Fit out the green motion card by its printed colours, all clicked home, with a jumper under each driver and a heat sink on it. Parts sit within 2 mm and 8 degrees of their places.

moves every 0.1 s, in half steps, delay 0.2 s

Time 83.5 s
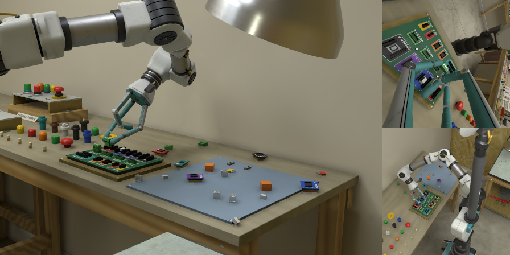C513 R444590600447570451415460535041t500483699i462478623m484511700e482506551

R497502499
hold
hold
hold
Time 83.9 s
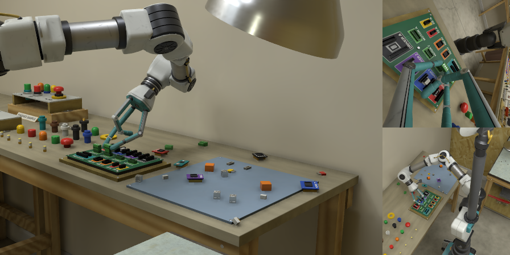C513 R444592600447570452415460535041t500483699i462478623m484511700e482509551

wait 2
R496498501
R496500501
R496504501
R498506501
R498506501
R497506499
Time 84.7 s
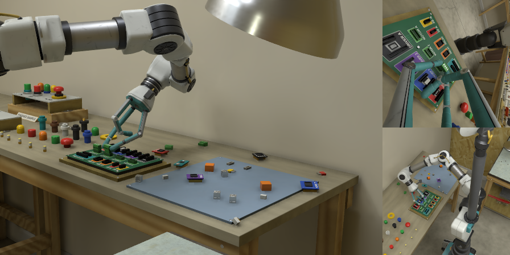C513 R444593600447570452415460535041t500483699i462478623m484512700e482509551

hold
hold
hold
hold
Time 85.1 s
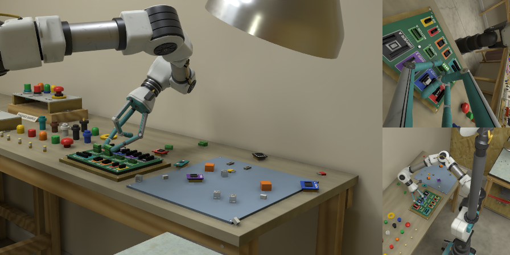C513 R444594600447570452415460535040t500482699i462478623m487512699e482510551

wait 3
R496500499
R496498499
R496494499
R496490499
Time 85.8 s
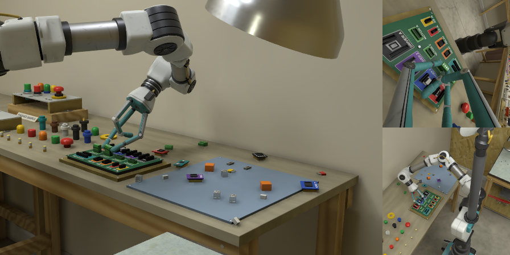C513 R444594600447570452415460535040t500482699i462478623m487512699e482510551

hold
R497492499
hold
hold
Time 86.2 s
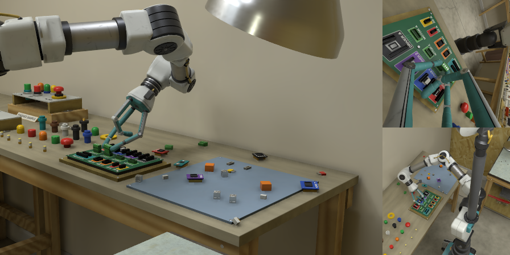C513 R444593600447570452415460535041t500482699i462478623m486512700e482509551

hold
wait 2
R496498501496502495500
R496500501492504490500
R496502501489506487500
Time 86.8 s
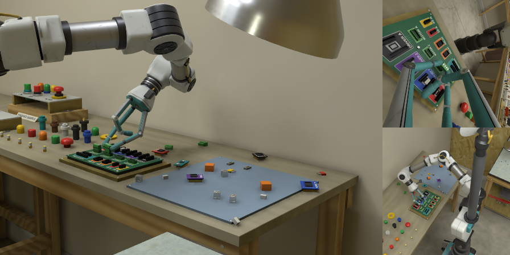C513 R444593600448570452415461536041t500482699i462478623m486512700e482509551

R498504501492506488500
R498506501
R498506501497502497500
R497504499
